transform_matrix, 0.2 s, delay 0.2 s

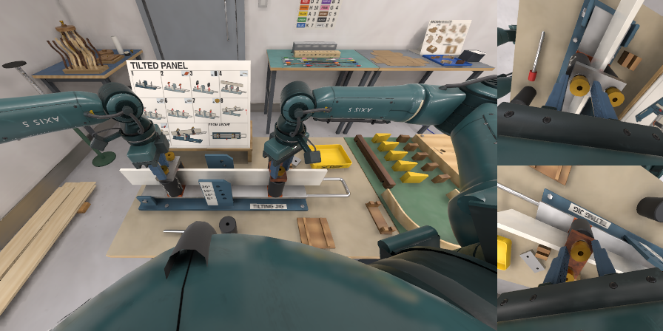R 378 -187 182, 1 1 -100, -40 92 0, 37. L 468 141 180, 1 0 -100, 100 -9 1, 37. Base. Head -15 49. Camera 105 -20 551, 64 -17 -75, -26 -97 0
right matrix: -0.917 -0.398 0.012 0.378 -0.398 0.917 0.006 -0.187 -0.013 0.001 -1.000 0.182; gripper: 0.037
left matrix: 0.094 0.995 0.013 0.468 0.996 -0.094 -0.001 0.141 0.001 0.013 -1.000 0.180; gripper: 0.037
base: 0.000 0.000 0.000
head: -0.260 0.851

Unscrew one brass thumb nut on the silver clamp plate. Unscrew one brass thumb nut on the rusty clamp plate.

right matrix: -0.852 0.524 0.007 0.378 0.524 0.852 0.002 -0.187 -0.005 0.005 -1.000 0.181
left matrix: 0.874 0.485 0.006 0.468 0.485 -0.875 -0.001 0.141 0.005 0.004 -1.000 0.180
